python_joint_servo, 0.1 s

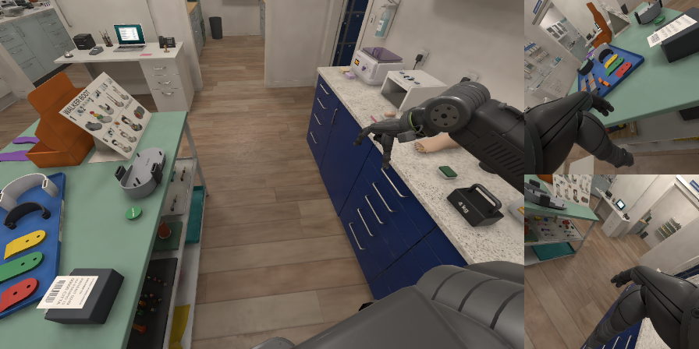R joints -50 74 64 120 78 -70 14, 400 -445 327, 1 -1 -100, 100 2 1, 81, tips 13 -11 103, 20 89 104, 5 90 105, -9 33 55, -18 32 50. L joints 112 130 -126 96 90 -39 -27, 239 621 118, 1 -1 -100, -99 -17 -1, 70, tips 13 2 105, 20 -81 105, 5 -81 105, -8 -33 56, -18 -32 50. Torso joints 849. Base. Head -22 46. Camera 117 -21 681, 64 -26 -72, -37 -93 0
right.servo_j([-0.874, 1.286, 1.114, 2.086, 1.360, -1.222, 0.251])
right.gripper.move(0.081)
right.move_thumb(0.013, -0.011, 0.103)
right.move_index(0.020, 0.089, 0.104)
right.move_middle(0.005, 0.090, 0.105)
right.move_ring(-0.009, 0.033, 0.055)
right.move_little(-0.018, 0.032, 0.050)
left.servo_j([1.962, 2.271, -2.196, 1.678, 1.574, -0.684, -0.473])
left.gripper.move(0.070)
left.move_thumb(0.013, 0.002, 0.105)
left.move_index(0.020, -0.081, 0.105)
left.move_middle(0.005, -0.081, 0.105)
left.move_ring(-0.008, -0.033, 0.056)
left.move_little(-0.018, -0.032, 0.050)
torso.move(0.849)
base.move(0.000, 0.000, 0.000)
head.move(-0.382, 0.810)

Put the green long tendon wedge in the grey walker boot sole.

right.servo_j([-0.872, 1.274, 1.126, 2.110, 1.355, -1.238, 0.261])
right.move_thumb(0.013, -0.010, 0.103)
left.servo_j([1.968, 2.277, -2.196, 1.664, 1.594, -0.689, -0.502])
left.move_thumb(0.013, 0.002, 0.104)
left.move_index(0.020, -0.080, 0.105)
left.move_ring(-0.009, -0.033, 0.055)
base.move(0.011, -0.009, 0.000)
